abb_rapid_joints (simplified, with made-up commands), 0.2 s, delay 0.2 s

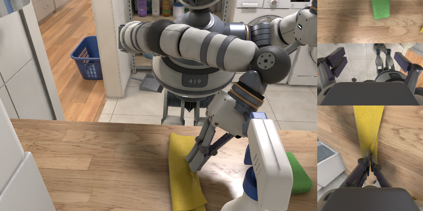R joints 136 -19 69 38 -88 -105 -141, 534 -15 949, 30 -51 -80, -6 83 -56, 2. L joints 160 38 74 84 -54 -109 48, 397 208 1061, 0 0 -100, 0 -100 0, 120. Torso joints 382. Camera 903 -60 1354, -81 -7 -59, -8 100 -1
T_ROB_R: MoveAbsJ [136.0,-19.4,69.2,38.0,-88.0,-105.0,-140.6], v10, fine, tool0;
T_ROB_R: g_MoveTo 1.5;
T_ROB_L: MoveAbsJ [160.2,37.8,74.5,84.4,-53.6,-108.6,47.6], v10, fine, tool0;
T_ROB_L: g_MoveTo 120.0;
Set_torso [381.9];

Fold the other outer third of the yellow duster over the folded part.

T_ROB_R: MoveAbsJ [136.1,-19.1,69.3,38.5,-87.9,-104.9,-140.2], v10, fine, tool0;
T_ROB_R: g_MoveTo 13.7;
